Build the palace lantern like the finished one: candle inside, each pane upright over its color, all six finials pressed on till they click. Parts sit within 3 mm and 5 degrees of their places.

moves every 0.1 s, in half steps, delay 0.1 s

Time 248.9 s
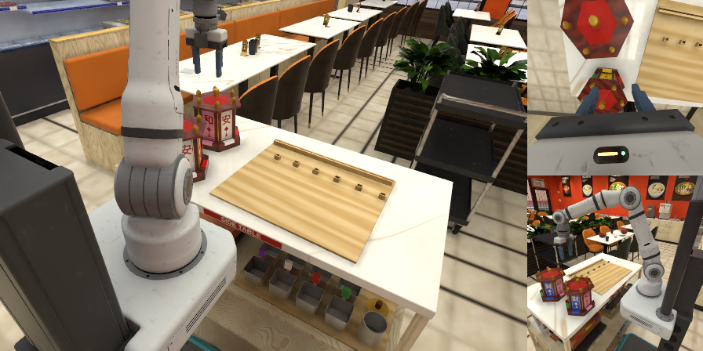C535 R464584494500600500595500468060e461498404

done
